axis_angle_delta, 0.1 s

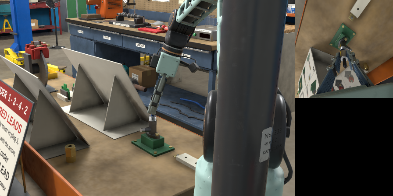R 599 -254 145, 19 23 -95, -79 62 -1, 22. Base. Camera -282 386 535, 78 -54 -32, -57 -82 0

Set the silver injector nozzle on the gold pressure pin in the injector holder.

position: 0.1 0.1 -0.3; gripper: 0.0
base: 0.0 0.0 0.0
